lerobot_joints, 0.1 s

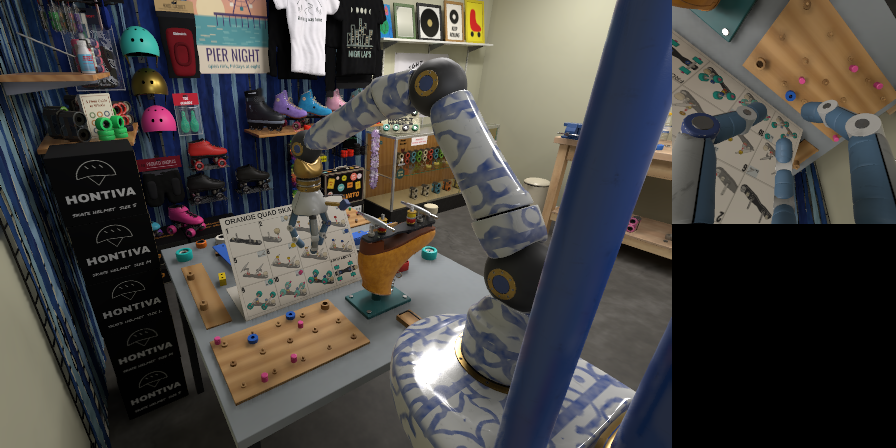R joints 2 33 23 90 -15 60 -78, 543 116 1008, -2 -1 -100, -21 98 -1, 38, tips 0 -27 147, 23 13 147, -23 13 147. Torso joints 570. Base. Camera -185 500 1424, 77 -49 -40, -53 -85 0
{"j1.pos": 2.4, "j2.pos": 33.3, "j3.pos": 22.7, "j4.pos": 90.3, "j5.pos": -14.7, "j6.pos": 60.5, "j7.pos": -77.7, "grip.pos": 27, "thumb_x.pos": 0.0, "thumb_y.pos": -27.0, "thumb_z.pos": 147.0, "index_x.pos": 23.4, "index_y.pos": 13.3, "index_z.pos": 146.7, "middle_x.pos": -23.4, "middle_y.pos": 13.5, "middle_z.pos": 147.0, "t1.pos": 570.2, "forward.pos": 0.0, "left.pos": 0.0, "turn_left.pos": 0.0}

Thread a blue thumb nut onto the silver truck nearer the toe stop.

{"j1.pos": -3.6, "j2.pos": 38.5, "j3.pos": 22.8, "j4.pos": 88.6, "j5.pos": -16.9, "j6.pos": 57.1, "j7.pos": -73.4, "grip.pos": 27, "thumb_x.pos": 0.0, "thumb_y.pos": -27.1, "thumb_z.pos": 147.0, "index_x.pos": 23.6, "index_y.pos": 13.3, "index_z.pos": 146.6, "middle_x.pos": -23.2, "middle_y.pos": 13.5, "middle_z.pos": 147.1, "t1.pos": 570.2, "forward.pos": 0.0, "left.pos": 0.0, "turn_left.pos": 0.0}
